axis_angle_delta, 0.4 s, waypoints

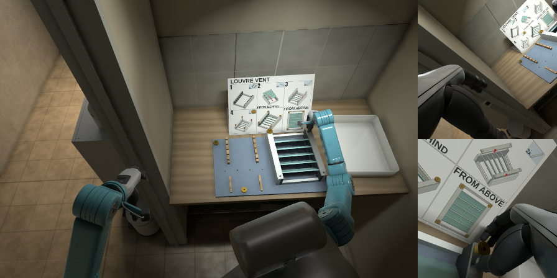R 511 -631 95, -1 0 -100, 69 -73 0, 26, tips 15 26 124, 21 67 125, 4 67 124. L 434 217 509, 0 0 -100, -82 57 0, 96, tips 15 12 123, 21 -106 124, 4 -106 125. Base. Camera 54 206 1216, 50 -29 -82, -55 -84 -4

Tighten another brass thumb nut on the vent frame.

right position: -0.1 0.0 0.0; rotation: 0.01 0.00 1.00 50.8; gripper: 2.8; thumb: 0.0 0.0 0.1; index: 0.0 0.1 0.1; middle: 0.1 0.1 0.1
left position: 0.0 0.0 0.0; rotation: 0.88 -0.44 0.19 0.1
base: 0.0 0.0 0.0
